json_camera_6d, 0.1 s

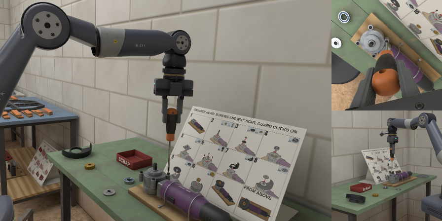R 17 26 762, -5 98 17, 98 2 19, 31. Camera 411, 6 -98 -17
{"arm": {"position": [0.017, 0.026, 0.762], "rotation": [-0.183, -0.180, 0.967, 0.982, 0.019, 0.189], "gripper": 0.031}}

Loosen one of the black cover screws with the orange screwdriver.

{"arm": {"position": [0.016, 0.027, 0.763], "rotation": [0.283, -0.157, 0.946, 0.958, 0.097, -0.271], "gripper": 0.000}}
